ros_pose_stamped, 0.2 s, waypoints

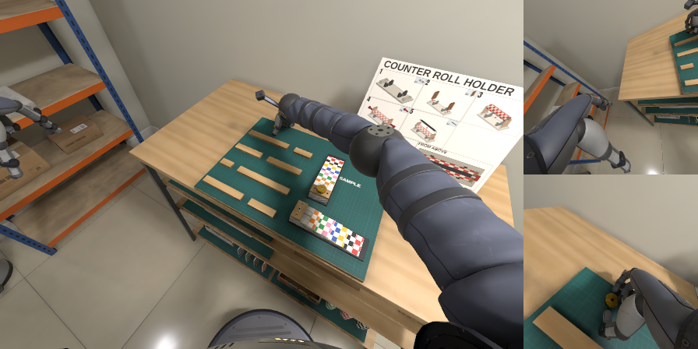R 793 -104 13, 11 25 -96, 91 -42 0, 22, tips 17 21 107, 17 73 107, 7 43 75, -10 40 66, -21 39 59. L 449 414 271, 0 0 -100, -100 0 0, 96, tips 15 12 123, 23 -106 124, 6 -106 125, -10 -40 67, -21 -39 60. Base. Head -3 51. Camera 126 -4 560, 63 -4 -78, -6 -100 0
right_pose: {position: {x: 0.7934, y: -0.1036, z: 0.0133}, orientation: {x: -0.834, y: -0.534, z: -0.115, w: 0.075}}
right_gripper: {position: 0.0222}
right_thumb: {thumb_x: 0.0169, thumb_y: 0.0206, thumb_z: 0.1069}
right_index: {index_x: 0.0166, index_y: 0.0726, index_z: 0.1074}
right_middle: {middle_x: 0.0065, middle_y: 0.0431, middle_z: 0.0745}
right_ring: {ring_x: -0.0098, ring_y: 0.0399, ring_z: 0.0659}
right_little: {little_x: -0.0210, little_y: 0.0394, little_z: 0.0593}
left_pose: {position: {x: 0.4491, y: 0.4139, z: 0.2706}, orientation: {x: -0.707, y: 0.707, z: 0.001, w: 0.000}}
left_gripper: {position: 0.0960}
left_thumb: {thumb_x: 0.0151, thumb_y: 0.0123, thumb_z: 0.1230}
left_index: {index_x: 0.0232, index_y: -0.1056, index_z: 0.1243}
left_middle: {middle_x: 0.0059, middle_y: -0.1062, middle_z: 0.1253}
left_ring: {ring_x: -0.0099, ring_y: -0.0400, ring_z: 0.0665}
left_little: {little_x: -0.0210, little_y: -0.0391, little_z: 0.0600}
base: {forward: 0.0000, left: 0.0000, turn_left: 0.000}
head: {pan: -0.059, tilt: 0.891}

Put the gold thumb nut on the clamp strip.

right_pose: {position: {x: 0.7934, y: -0.1039, z: 0.0132}, orientation: {x: -0.834, y: -0.534, z: -0.115, w: 0.075}}
right_gripper: {position: 0.0082}
right_thumb: {thumb_x: 0.0169, thumb_y: 0.0336, thumb_z: 0.1059}
right_index: {index_x: 0.0176, index_y: 0.0606, index_z: 0.1074}
right_middle: {middle_x: 0.0065, middle_y: 0.0431, middle_z: 0.0746}
right_ring: {ring_x: -0.0098, ring_y: 0.0400, ring_z: 0.0655}
right_little: {little_x: -0.0207, little_y: 0.0394, little_z: 0.0593}
left_thumb: {thumb_x: 0.0150, thumb_y: 0.0120, thumb_z: 0.1231}
left_index: {index_x: 0.0226, index_y: -0.1056, index_z: 0.1242}
left_middle: {middle_x: 0.0055, middle_y: -0.1062, middle_z: 0.1253}
left_ring: {ring_x: -0.0099, ring_y: -0.0402, ring_z: 0.0663}
left_little: {little_x: -0.0214, little_y: -0.0392, little_z: 0.0602}
